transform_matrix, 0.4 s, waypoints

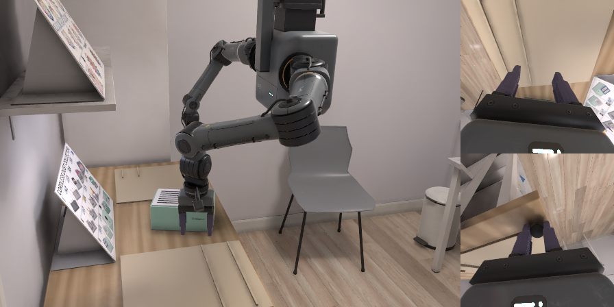R 248 -538 841, -2 41 -91, -99 14 8, 26. L 395 346 989, -2 -5 -100, 96 -28 0, 65. Base. Camera 582 1425 1653, -24 -90 -36, -97 24 2
right matrix: -0.162 -0.987 -0.019 0.248 -0.900 0.139 0.413 -0.538 -0.405 0.084 -0.911 0.841; gripper: 0.026
left matrix: 0.281 0.960 -0.016 0.395 0.958 -0.281 -0.051 0.346 -0.054 0.000 -0.999 0.989; gripper: 0.065
base: 0.000 0.000 0.000

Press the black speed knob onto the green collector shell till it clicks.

right matrix: -0.163 -0.986 -0.020 0.248 -0.901 0.140 0.411 -0.539 -0.402 0.085 -0.911 0.841; gripper: 0.000
left matrix: 0.282 0.959 -0.005 0.392 0.959 -0.282 -0.004 0.377 -0.005 -0.004 -1.000 0.992
